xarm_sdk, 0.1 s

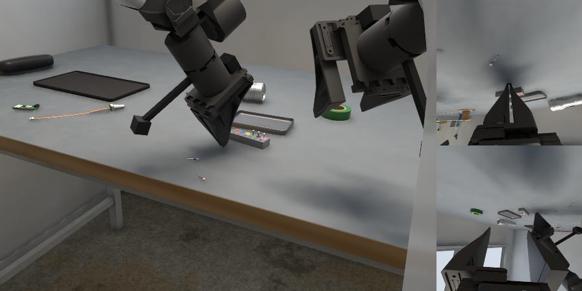R 630 -69 911, 45 68 -57, -84 54 -2, 75. L 609 124 816, 56 -18 -81, 30 95 0, 3. Camera 101 -252 1085, 73 55 -40, 61 -79 3
right.set_servo_cartesian([629.9, -68.5, 911.3, -177.7, 55.0, -120.7])
right.set_gripper_position(850)
left.set_servo_cartesian([608.9, 123.9, 816.2, 179.9, 35.7, 162.3])
left.set_gripper_position(35)

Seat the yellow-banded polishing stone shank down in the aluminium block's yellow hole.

right.set_servo_cartesian([629.8, -68.3, 911.1, -177.7, 55.0, -120.7])
left.set_servo_cartesian([608.9, 124.0, 816.2, 179.9, 35.7, 162.3])
left.set_gripper_position(206)
